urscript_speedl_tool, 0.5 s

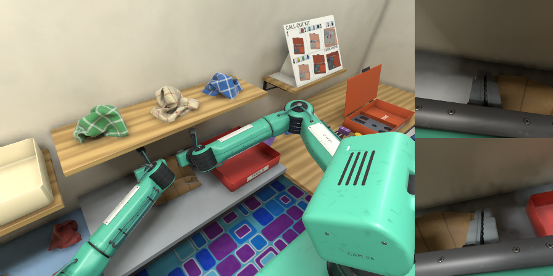R -114 639 724, -48 51 71, 83 0 56, 2. L -251 643 644, -48 52 71, 83 -1 56, 2. Base. Camera 1605, 0 61 79, 100 1 0

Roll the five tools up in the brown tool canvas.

speedl(in_tool([0.003, 0.001, -0.011, 0.00, 0.02, 0.00]), a=5) # right
rq_move(255) # right
speedl(in_tool([0.004, 0.001, -0.011, 0.00, 0.02, 0.00]), a=5) # left
rq_move(255) # left
set_base([0.000, 0.000, 0.000])
